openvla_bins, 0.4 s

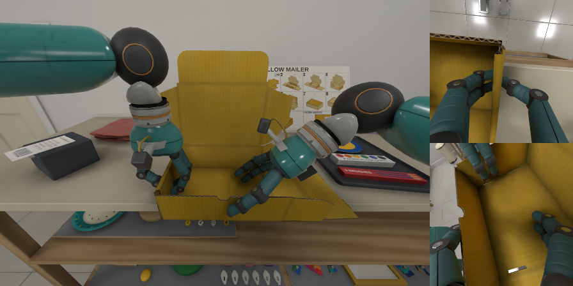R 51 94 293, -70 61 37, 29 -23 93, 108, tips 0 -62 145, 12 60 147, -12 65 145. L -103 93 308, -1 88 47, -100 1 -3, 4, tips 0 5 142, 12 -16 144, -12 -17 144. Base. Head 0 28. Camera 1060, 0 -88 -47

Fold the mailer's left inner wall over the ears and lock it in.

128 128 128 128 128 128 213 128 128 128 128 128 128 128 128 128 123 126 127 128 128 128 0 128 126 128 128 131 127 128 131 127 128 128 128 128 128
